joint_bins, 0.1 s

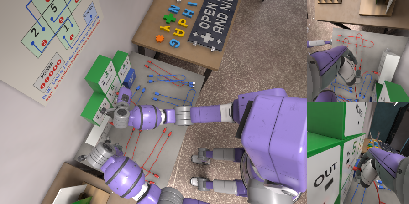R joints 74 4 -17 61 -45 -102 107, 650 -313 189, 37 -35 -86, -25 -93 27, 1, tips 16 35 106, 19 57 108, 7 45 62, -10 43 56. L joints 101 -2 -50 42 63 -98 157, 636 -51 229, 27 -70 -67, 44 -53 73, 11, tips 17 -28 106, 17 -66 108, 6 -43 75, -10 -40 66. Torso joints 441. Base. Camera 425 57 1094, 4 -35 -93, -99 -10 -1

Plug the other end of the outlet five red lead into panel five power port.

128 128 128 128 128 128 128 1 128 128 128 128 128 128 128 128 128 128 128 128 128 128 128 128 128 128 128 30 128 128 128 128 128 128 128 128 128 128 128 128 128 128 128 128
